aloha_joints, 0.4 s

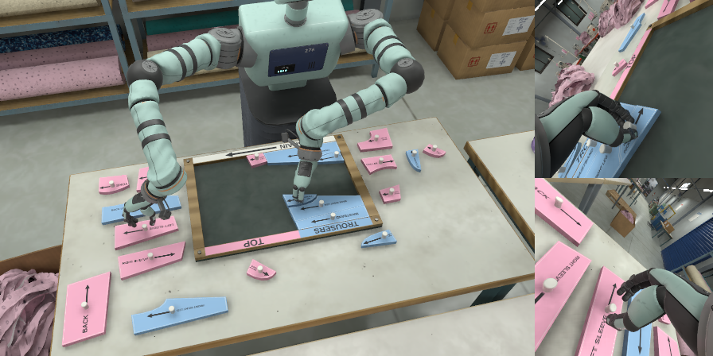R joints 111 78 -111 73 -133 107 -92, 580 -528 39, 0 1 -100, -24 -97 -1, 32, tips 13 17 105, 20 62 105, 6 61 106. L joints 113 28 -90 88 -138 70 -127, 577 -99 30, 2 1 -100, -91 42 -1, 6, tips 13 -28 105, 20 -48 105, 5 -46 106. Torso joints 126. Base. Camera 1296 -328 990, -64 12 -76, 20 98 -1
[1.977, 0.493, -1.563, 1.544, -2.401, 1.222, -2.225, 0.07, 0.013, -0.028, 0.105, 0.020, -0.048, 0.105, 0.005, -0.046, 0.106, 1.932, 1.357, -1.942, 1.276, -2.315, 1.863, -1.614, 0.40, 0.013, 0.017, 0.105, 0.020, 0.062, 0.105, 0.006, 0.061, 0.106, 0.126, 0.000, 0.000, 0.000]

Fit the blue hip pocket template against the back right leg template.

[1.968, 0.489, -1.567, 1.533, -2.406, 1.212, -2.225, 0.00, 0.013, -0.032, 0.103, 0.019, -0.046, 0.105, 0.005, -0.045, 0.104, 1.931, 1.356, -1.942, 1.275, -2.314, 1.863, -1.615, 0.40, 0.013, 0.016, 0.105, 0.020, 0.062, 0.105, 0.006, 0.061, 0.105, 0.126, 0.000, 0.000, 0.000]
